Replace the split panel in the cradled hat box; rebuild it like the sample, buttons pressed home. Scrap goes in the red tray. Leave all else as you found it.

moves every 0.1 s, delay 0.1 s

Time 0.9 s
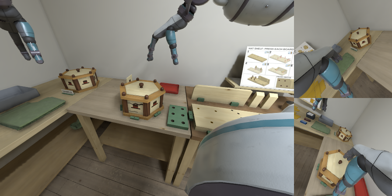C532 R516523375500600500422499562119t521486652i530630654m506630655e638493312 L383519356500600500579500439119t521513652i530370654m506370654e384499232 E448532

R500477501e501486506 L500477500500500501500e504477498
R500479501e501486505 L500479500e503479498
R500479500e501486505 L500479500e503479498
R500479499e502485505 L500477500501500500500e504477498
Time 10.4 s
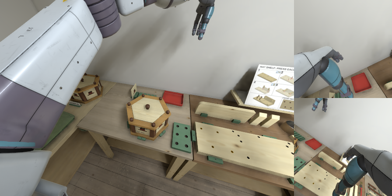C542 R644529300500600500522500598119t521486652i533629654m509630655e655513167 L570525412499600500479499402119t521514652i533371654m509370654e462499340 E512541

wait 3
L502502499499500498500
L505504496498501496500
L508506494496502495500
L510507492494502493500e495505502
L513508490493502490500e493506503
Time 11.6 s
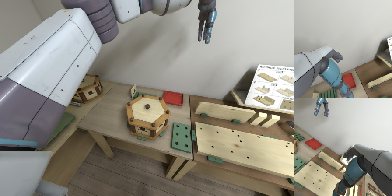C542 R644529300500600500522500598119t521486652i533629654m509630655e655513168 L580531403522596482472489405119t521514652i533371654m509370654e457506343 E512541

L520502478484501480500e486519507
L520498476483501478500e484520508
L518492475481501477500e482521507
L515488475478500476500e482525508
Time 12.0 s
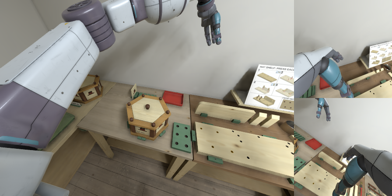C542 R644529300500600501522499598119t521486652i533629654m509630655e655513167 L590530393547579461466476409119t521514652i533371654m509370654e451514346 E512541

L512481477476499474500e480526507
L508476479474498473500e479527506
L502469483471497473500e477528505
L496466488469496473500e477531505
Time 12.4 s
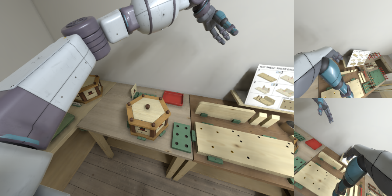C542 R644529300500600501522499598119t521486652i533629654m509630655e655513167 L596520382570540441456460420119t521514652i533371654m509370654e443524349 E512541

L490463494467495473500e476533504
L483459501465495473500e475533502
L475459509463495473500e475534501
L468463517461495473500e473535499
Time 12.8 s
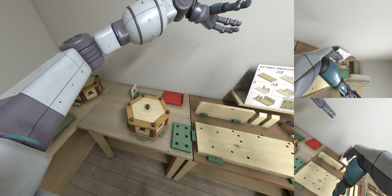C542 R644529300500600501522499598119t521486652i533629654m509630655e655513167 L591501380579482442443445439119t521514652i533371654m509370654e433537350 E512541

L460467525459494474500e472535498
L454472532458494475500e472535496
L449481538457494476500e472536494
L446490543456494477500e473535492
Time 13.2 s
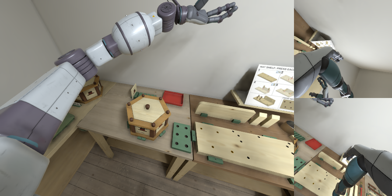C542 R644529300500600501522499598119t521486652i533629654m509630655e655513167 L574486393567430477426440468119t521514652i533371654m509370654e421550348 E512541

L443503545455495478500e472535490
L442515546454495478500e472534489
L442526544454495480500
L444536540455496482500
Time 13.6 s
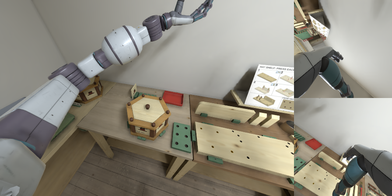C542 R644529300500600501522499598119t521486652i533629654m509630655e655513167 L550488415542416535411454498119t521514652i533371654m509370654e408563344 E512541

L446545533455496483500
L449554526455496484500
L453560517456497486500e473526482
L458564508457497487500e475525481
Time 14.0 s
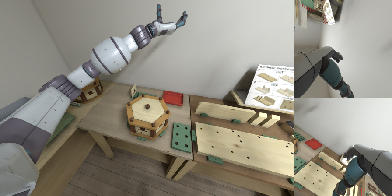C542 R644529300500600501522499598119t521486652i533629654m509630655e655513167 L526510430522449583403481515119t521514652i533371654m509370654e395573337 E512541

L462567498457497489500e475522481
L466567489458498491500e475518481
L469567480460498493500e475517480
L471563472462498494500e476514480
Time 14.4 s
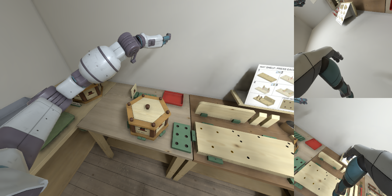C542 R644529300500600501522500598119t521486652i533629654m509630655e655513167 L510541429516505599401505516119t521514652i533371654m509370654e384582328 E512541

L473559464463499496500e476511479
L475555459464500497500e477509480
L476549454466500499500e478507480
L478545451468500500500e480507481
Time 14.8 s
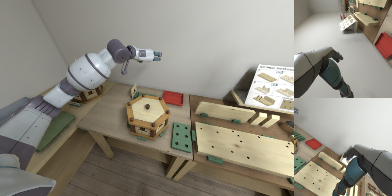C542 R644529300500600501522499598119t521486652i533629654m509630655e655513168 L499567412516553583402517508119t521514652i533371654m509370654e374587319 E512541

L479538450470501501500e481505482
L479533449472501502500e482504483
L480528449474502503500e484503483
L481523450476502503500e485501484
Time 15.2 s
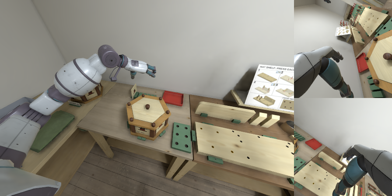C542 R644529300500600501522500598119t521486652i533629654m509630655e655513167 L489584389515583554402517502119t521514652i533371654m509370654e366589311 E512541

L481518452478502504500e486500486
L482516454480503504500e488501488
L484511459482503504500e490500489
L485508463484503504500e492499490
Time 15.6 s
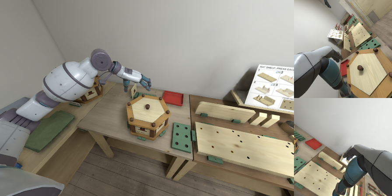C542 R644529300500600501522500598119t521486652i533629654m509630655e655513167 L481593367512596527401513501119t521514652i533371654m509370654e360589304 E512541

L486506467486502504500e492499491
L488506471488502504500e493500493
L490504476490502503500e495500495
L492501481493502502500e496499495
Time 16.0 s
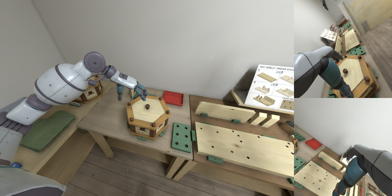C542 R644529300500600500522500598119t521486652i533629654m509630655e655513167 L475595352508599508400507502119t521514652i533371654m509370654e356589301 E512541

L494501486494501502500
L496501490496501502500
L498501495498501501500
hold
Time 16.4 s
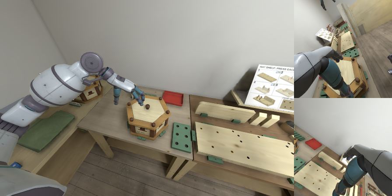C542 R644529300500600500522500598119t521486652i533629654m509630655e655513168 L472596346505600501400505504119t521514652i533371654m509370654e355588299 E512541

hold
Ri500499501 L500502501i500501501
Rt500503501i500494501m500496500 L500510500t500497501i500506501m500504500
Rt500507501i500490501m500493500 L500521500t500493501i500510501m500507500
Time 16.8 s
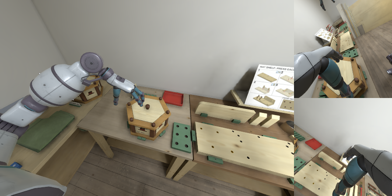C542 R644529300500600500522500598119t521486652i533629654m509630655e655513167 L472597346505600500400505504119t521514652i533371654m509370654e355588299 E512541

Rt500510501i500489500m500490500 L500530500t500490501i500511500m500510500
Rt500511500m500489500 L500534500t500489500m500511500
Rt500510500i501495499m500489500 L500530500t500490500i501505499m500511500
Rt500510500i501493500m500489500 L500522500500500500500t500490500i501507500m500511500
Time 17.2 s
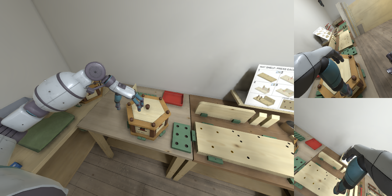C542 R644529300500600500522500598098t522499653i533616655m509618654e655513167 L472609346505600500400505504098t522501653i533384655m509382654e354592294 E512541

Rt500510500i500491500m500489500 L500511500t500490500i500510500m500511500
Rt500511500i500489500m500489500 Lt500489500i500511500m500511500
Rt500511500i500489500m500489500 L500500500t500489500i500511500m500511500
Rt500511500i500489500m500489500 Lt500489500i500510500m500511500
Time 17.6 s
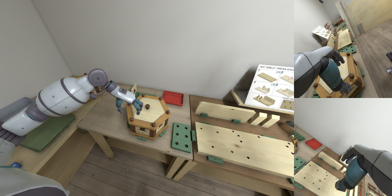C542 R644529300500600500522500598072t522511653i534604655m509604655e655513167 L472614346505600500400505504072t522489653i534396655m509396654e353593293 E512541

Rt500510500i500489500m500489500 Lt500490500i500511500m500511500
Rt500509500i500489500m500489500 Lt500491500i500511500m500511500
Rt500509500i500495500m500495500 Lt500491500i500505500m500505500
Rt500498500m500499500 Lt500502500m500501500
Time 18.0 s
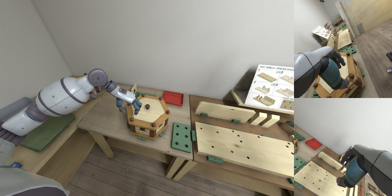C542 R644529300500600500522500598046t521523653i534590655m509590655e655513167 L472614346505600500400505504046t522477653i534410655m509410655e353593293 E512541

Rt501509499i499493499m500494499 Lt500491499i499507499m500506499
R500501501t499500500i500497500m500498500 Lt499500500i500503500m500502500
R501503503t500504500 Lt500496500
R502505504500499501500t500511498i500496499m500495499 Lt501489498i500505499m500505499
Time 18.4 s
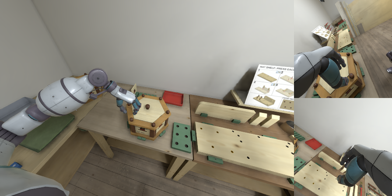C542 R644529300500600500522500598038t521528653i533586655m509586654e655513168 L472613346505600500400505504038t521472653i533414655m509414654e353593293 E512541

R502507506t500501500i500501500m500501500e505510506 Lt500499500i500499500m500499500
R502509508501499501500m500501500e506513508
R503511510501499501500e507515510
R503513511500498502500e507515510
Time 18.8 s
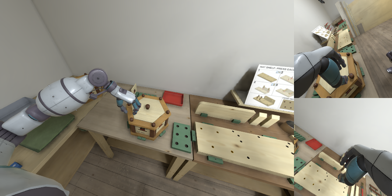C542 R645533303498600501520499598036t521530653i533586655m509587654e658518171 L472614346505600500400505504036t521470653i534414655m509413654e353593293 E512541

R502515513500498502500e508518514
R502518515500498502500e509522516
R501519517501498502500e509524518
R500521519501497502500e508523519
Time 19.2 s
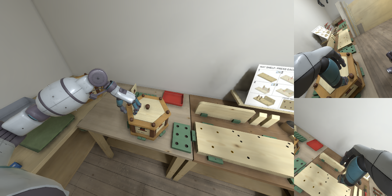C542 R646539309495600501518500598037t521529653i533587655m509587654e661527177 L472613346505600500400505504038t521471653i534413655m509413654e353593293 E512541

R499523521500497502500e508524522
R497525523500496502500e508528524
R495525525501496502500
R493527527501496502500
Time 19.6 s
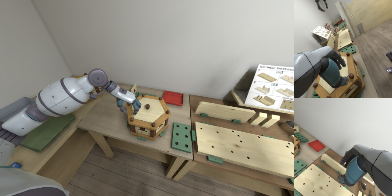C542 R645549318492600502512499599037t521529653i533587655m509587654e665538188 L472613346505600500400505504038t521471653i534413655m509413654e353593293 E512541

R490530528500496502500
R487529530500495502500
R484530532500495502500e502531533
R481531533501495501500
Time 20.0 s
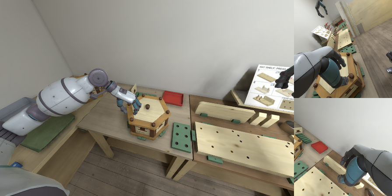C542 R640562331488599501506500600037t521529653i533587655m509587654e666552202 L472614346505600500400505504038t521471653i534413655m509413654e353593294 E512541

R478530534501494501500
R474528534501494501500
R471531534500494501500
R467531535500493501500e491527539
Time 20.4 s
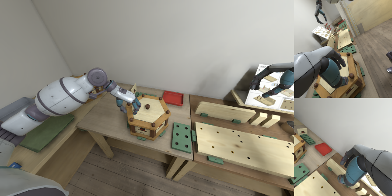C542 R631574344486599501497499600037t521529653i533587655m509587654e664565218 L472613346505600500400505504038t521471653i534413655m509413654e353593293 E512541

R464529535501493500500
R461526534501493500500
R457527533501493500500
R455524532501493500500
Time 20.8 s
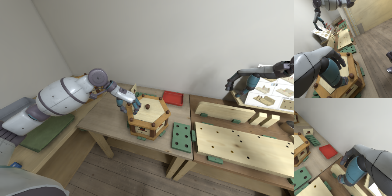C542 R615587359485599499487499599037t521529653i533587655m509587654e659576236 L472614346505600500400505504038t521471653i534413655m509413654e353593293 E512541

R453523531501492499500
R452521529501492499500
R451519528501492499500
R449517526502493499500
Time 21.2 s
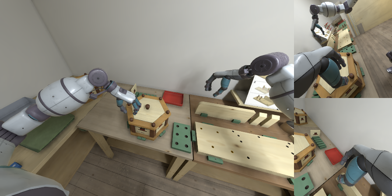C542 R595596373487599498476499597037t521529653i533587655m509587654e650585253 L472613346505600500400505504038t521471653i534413655m509413654e353593293 E512541

R448515523502493498500
R449514521502492498500
R450511519502492498500
R450510517502493498500
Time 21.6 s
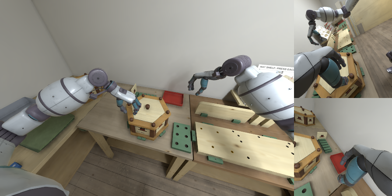C542 R574603383489599499464498593037t521529653i533587655m509587654e639591268 L472613346505600500400505504038t521471653i534413655m509413654e353593293 E512541

R452508515502494498500
R454507513502494498500
R456506511502494498500
R458505509503494499500
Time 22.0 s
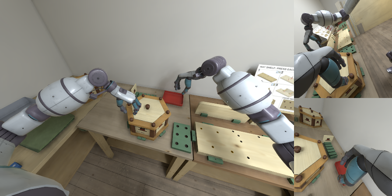C542 R554606389493600500456497590037t521529653i533587655m509587654e628594280 L472613346505600500400505504038t521471653i534413655m509413654e353593293 E512541

R462504508503494499500
R465503506502495498500
R469502505502496498500
R472502504502496499500
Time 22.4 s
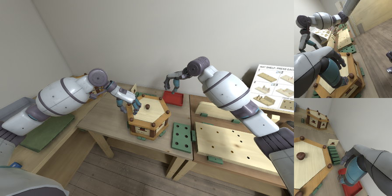C542 R538608393496600502449496586037t521529653i533587655m509587654e620595288 L472613346505600500400505504038t521471653i534413655m509413654e353593293 E512541

R476502503501497499500
R481501502501497499500
R485500502
R489500501501499500500
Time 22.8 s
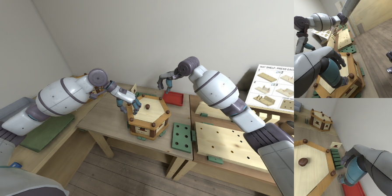C542 R529608394497600504445495583037t521529653i533587655m509587654e615596292 L472613346505600500400505504038t521471653i534413655m509413654e353593293 E512541

R494500501
R497500500500499500500
hold
R500500500
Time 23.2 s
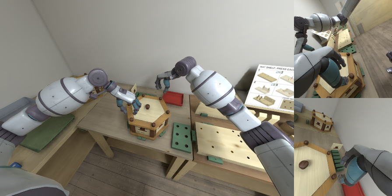C542 R526608395497600504444495582037t521529653i533587655m509587654e614596293 L472613346505600500400505504038t521471653i534413655m509413654e353593293 E512541

hold
Rt500501500i500499500 L500501500i500501500m500501500
R500510500t500504500i500495500m500496500 L500513498t500496500i500505500m500504500
R500523500t500505500 L501528496500499500500m500505500
R500535499500499500500i500495500m500496500 L501536495t500496500i500505500m500505500
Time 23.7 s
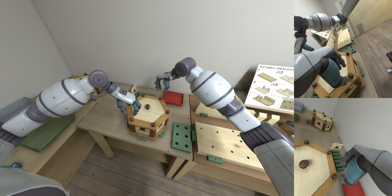C542 R526613395497600504444495582031t521532653i533583655m509584654e614598291 L472619345505600500400505503032t521468653i534417655m509416654e353595291 E512541

R500537500t500504500i500495500m500496500 L501533496500499500500t500496500i500505500m500505500
R500534500t500503500i500495500m500496500 L501522498500499500500i500505500m500505500
R500528500t500503500i500495500m500496500 Lt500497500i500505500m500505500
R500516500t500504500i500495500m500496500 Lt500496500i500505500m500504500
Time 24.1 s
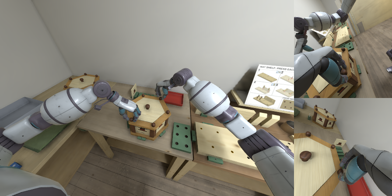C542 R526627394497600504443495582022t522536653i534577655m509579654e613605287 L473628344505600500400505502022t521465653i534423655m509422654e352597288 E512541

Rt500504500i500495500m500496500 Lt500496500i500505500m500504500
Rt500504500i500494500m500496500 Lt500496500i500506500m500504500
Rt500499500i500499499m500496500 Lt500501500i500501499m500504500
Rt500499500i500500499m500496500 Li500500499m500505500
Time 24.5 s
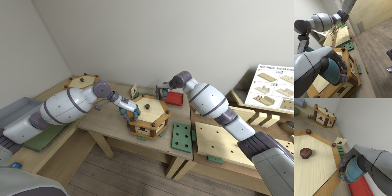C542 R526628395497600504443495582016t521538653i534574655m509575654e613605287 L473629344505600500400505502016t521462653i534426655m509426654e352597288 E512541

Rt500503499i499496499m500499500 L499501500t501491498i499506498m500503499
Rt501514497i499490498m500496498 Lt502480494i498512497m500507496
Rt502524493i498486496m500491496 Lt503471490i497516495m499511494
Rt503528490i497484494m499488494 Lm499512494
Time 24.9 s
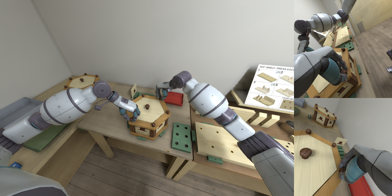C542 R526628394497600504443495582012t521540653i534572655m509573654e613605287 L473629344505600500400505502012t521460653i534427655m509428654e352597288 E512541

hold
Rt504527490m499487494 Li497516494
hold
R500499501 L500498500
R500497501 L500496500
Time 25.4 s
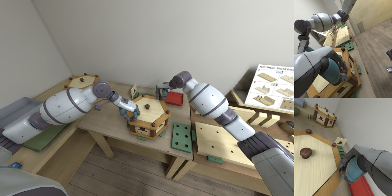C542 R526628394497600504443495582011t521541653i534571655m508573654e613605287 L473628344505600500400505502011t521459653i534427655m509428653e352597288 E512541

R500494501 L500494500t503476492m499510496
R500493501 L500495500t503483495i497512496m500506498
R500494500 L500496500
hold
